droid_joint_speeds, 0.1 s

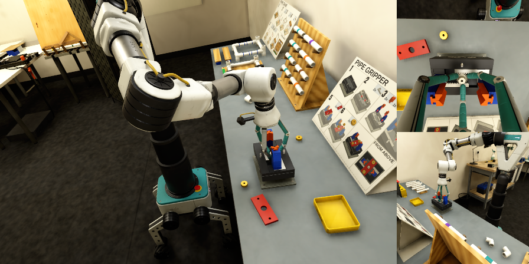R joints 49 72 -82 123 57 -68 -2, 430 -340 86, 9 2 -100, 52 85 6, 26, tips 0 -20 199, 17 9 200, -16 10 200. Torso joints 468. Base. Camera 251 -1018 740, -7 80 -59, 98 -6 -19

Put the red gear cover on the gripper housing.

[0.05, 0.14, 0.06, 0.26, -0.05, -0.13, 0.11, 0.85, 0.000, 0.000, 0.000, 0.000, 0.000, 0.000, 0.000, 0.000, 0.000, 0.000, 0.000, 0.000, 0.00]
